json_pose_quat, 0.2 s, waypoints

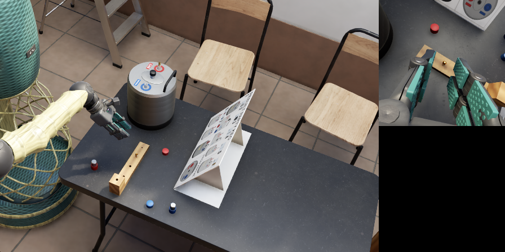R 616 -92 152, 62 14 -77, 21 -98 0, 30. Camera 1081 -1120 1535, -13 64 -76, 94 31 10
{"arm": {"position": [0.616, -0.092, 0.152], "rotation": [0.038, -0.936, -0.099, -0.336], "gripper": 0.030}}

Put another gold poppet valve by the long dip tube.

{"arm": {"position": [0.638, -0.102, 0.115], "rotation": [0.035, -0.936, -0.096, -0.336]}}
